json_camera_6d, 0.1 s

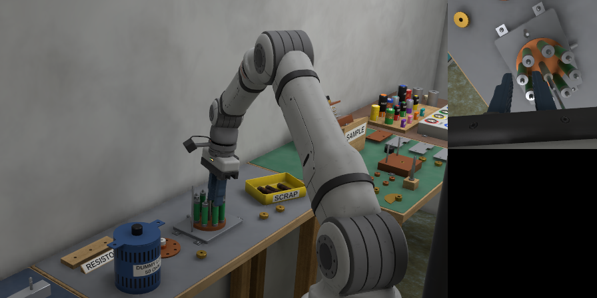R -22 124 1598, -13 94 32, -48 -34 81, 25. Camera 1603, 4 -93 -37
{"arm": {"position": [-0.022, 0.124, 1.598], "rotation": [-0.867, 0.055, -0.496, -0.483, -0.343, 0.806], "gripper": 0.025}}

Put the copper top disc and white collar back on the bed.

{"arm": {"position": [-0.025, 0.082, 1.577], "rotation": [-0.911, 0.024, -0.413, -0.394, -0.355, 0.848], "gripper": 0.025}}
